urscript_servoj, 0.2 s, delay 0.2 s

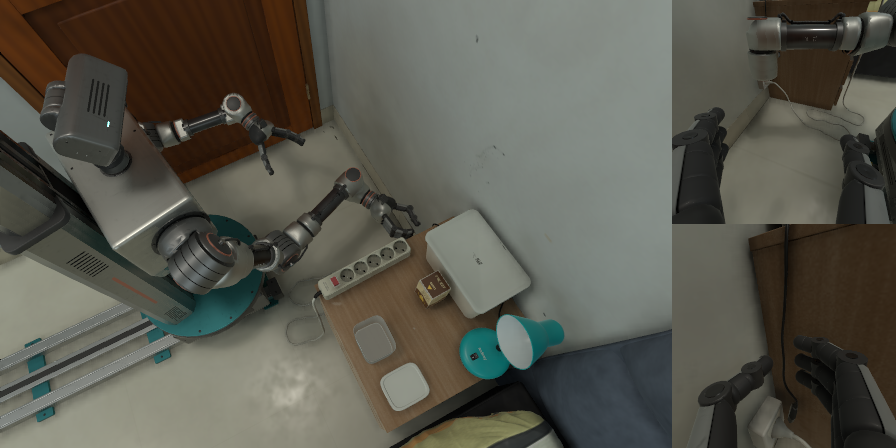R joints 21 -8 -7 70 89 85 -3, 620 -365 351, 25 -96 -8, -97 -25 0, 24, tips 0 -22 144, 23 20 146, 0 20 147, -23 20 146. L joints 2 27 -16 98 -92 65 -172, 461 98 390, 18 -89 -42, -98 -14 -12, 126, tips 0 76 145, 23 -74 147, 0 -74 147, -23 -74 147. Torso joints 265. Base. Camera 140 -690 1590, 22 36 -91, 78 -62 -5
servoj([0.3728, -0.1478, -0.1194, 1.2229, 1.5594, 1.4802, -0.0462]) # right
rq_move(207) # right
set_thumb([0.000, -0.022, 0.144]) # right
set_index([0.023, 0.020, 0.146]) # right
set_middle([0.000, 0.020, 0.147]) # right
set_ring([-0.023, 0.020, 0.146]) # right
servoj([0.0360, 0.4745, -0.2820, 1.7133, -1.6135, 1.1294, -3.0045]) # left
rq_move(0) # left
set_thumb([0.000, 0.076, 0.145]) # left
set_index([0.023, -0.074, 0.147]) # left
set_middle([0.000, -0.074, 0.147]) # left
set_ring([-0.023, -0.074, 0.147]) # left
set_torso([0.265])
set_base([0.000, 0.000, 0.0000])

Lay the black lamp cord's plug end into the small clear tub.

servoj([0.5310, -0.1290, -0.0463, 0.9746, 1.5678, 1.5501, 0.0562]) # right
rq_move(206) # right
set_middle([0.000, 0.020, 0.146]) # right
servoj([0.0359, 0.4744, -0.2817, 1.7128, -1.6126, 1.1296, -3.0056]) # left
set_base([0.000, 0.000, -0.0002])
